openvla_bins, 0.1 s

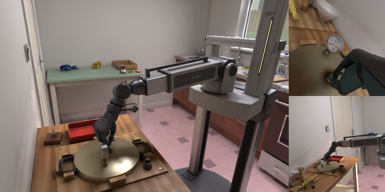R -155 201 829, -3 93 36, -57 28 -77, 0, tips 16 36 122, 16 62 122, 7 33 71, -8 29 65, -17 31 57. Base. Camera 1413, 3 -94 -35

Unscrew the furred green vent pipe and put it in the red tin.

128 128 128 129 90 115 0 128 128 128 128 128 128 128 128 128 128 128 127 128 128 128 128 128 128
